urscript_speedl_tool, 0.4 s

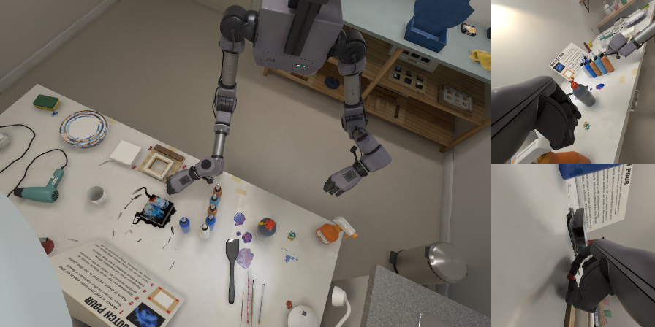R -184 1158 469, -65 71 28, -53 -15 -84, 1, tips 15 34 109, 22 55 109, 5 44 64, -12 42 57, -27 38 52. L 460 933 395, -19 97 -16, 86 24 45, 0, tips 21 -44 80, 20 -47 125, 5 -44 74, -11 -40 66, -27 -38 60. Base. Camera 1914, 13 88 46, 99 -14 0

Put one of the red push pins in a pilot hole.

speedl(in_tool([-0.035, 0.007, -0.035, 0.00, 0.00, 0.00]), a=5) # right
rq_move(255) # right
set_thumb([0.000, -0.010, 0.004]) # right
set_index([0.000, 0.007, 0.005]) # right
set_middle([0.000, 0.002, 0.004]) # right
set_ring([0.000, 0.000, 0.006]) # right
set_little([-0.001, 0.003, 0.000]) # right
speedl(in_tool([0.000, 0.000, 0.000, 0.00, 0.00, 0.00]), a=5) # left
rq_move(255) # left
set_thumb([0.000, 0.000, 0.000]) # left
set_index([0.000, 0.000, 0.000]) # left
set_middle([0.000, 0.000, 0.000]) # left
set_ring([0.000, 0.000, 0.000]) # left
set_little([0.000, 0.000, 0.000]) # left
set_base([0.000, 0.000, 0.000])
